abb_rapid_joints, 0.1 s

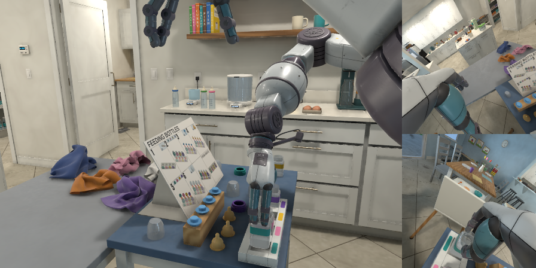R joints -51 147 57 112 108 -27 -24, 594 40 128, 0 0 -100, 5 100 0, 36, tips 21 28 153, 31 83 155, 6 84 154. L joints 121 46 -56 104 72 -104 49, 715 213 568, 0 0 -100, -100 0 0, 119, tips 22 14 152, 30 -130 154, 6 -130 154. Torso joints 465. Base. Camera 529 785 535, 29 -93 -25, -96 -29 -2
T_ROB_R: MoveAbsJ [-51.2,147.0,57.1,112.2,108.3,-27.0,-24.0], vmax, fine, tool0;
T_ROB_R: g_MoveTo 35.8;
T_ROB_R: Set_thumb [21.4,27.6,153.3];
T_ROB_R: Set_index [30.5,83.2,155.0];
T_ROB_R: Set_middle [6.1,84.3,154.2];
T_ROB_L: MoveAbsJ [120.7,46.3,-56.2,103.9,71.6,-104.4,49.0], vmax, fine, tool0;
T_ROB_L: g_MoveTo 119.0;
T_ROB_L: Set_thumb [21.6,13.6,151.9];
T_ROB_L: Set_index [29.9,-129.7,153.6];
T_ROB_L: Set_middle [5.8,-130.2,154.5];
Set_torso [465.2];
Set_base [0.0,0.0,0.0];

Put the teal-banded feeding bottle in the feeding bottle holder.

T_ROB_R: MoveAbsJ [-51.4,147.0,57.1,111.9,108.3,-27.0,-24.2], vmax, fine, tool0;
T_ROB_R: g_MoveTo 20.9;
T_ROB_R: Set_thumb [23.3,45.8,149.4];
T_ROB_R: Set_index [29.4,70.8,151.8];
T_ROB_R: Set_middle [6.5,78.3,152.3];
Set_base [-0.2,0.1,0.0];
